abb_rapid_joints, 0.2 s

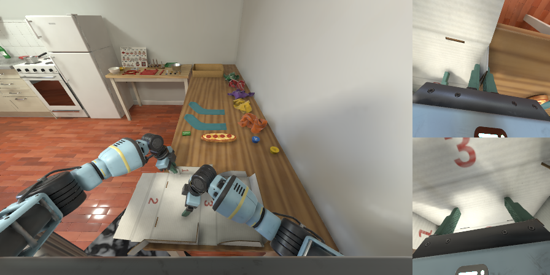R joints 43 2 -55 85 39 -82 -31, 391 87 18, 2 39 -92, -100 4 0, 100. L joints 69 28 -70 67 79 -71 -61, 541 159 42, 0 -33 -95, 100 -5 2, 9. Torso joints 505. Base. Head 0 41. Camera 113 -1 638, 75 0 -66, 0 -100 0
T_ROB_R: MoveAbsJ [42.6,2.0,-54.9,84.9,39.1,-82.3,-31.3], vmax, fine, tool0;
T_ROB_R: g_MoveTo 99.9;
T_ROB_L: MoveAbsJ [68.7,28.0,-70.4,67.0,79.1,-71.5,-60.5], vmax, fine, tool0;
T_ROB_L: g_MoveTo 8.9;
Set_torso [504.7];
Set_base [0.0,0.0,0.0];
Set_head [-0.1,41.3];

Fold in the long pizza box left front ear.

T_ROB_R: MoveAbsJ [42.3,1.9,-55.4,83.0,38.3,-80.9,-32.1], vmax, fine, tool0;
T_ROB_R: g_MoveTo 100.0;
T_ROB_L: MoveAbsJ [69.0,27.8,-70.3,66.6,79.4,-71.9,-60.7], vmax, fine, tool0;
T_ROB_L: g_MoveTo 6.4;
Set_torso [503.8];
Set_head [-0.1,41.4];
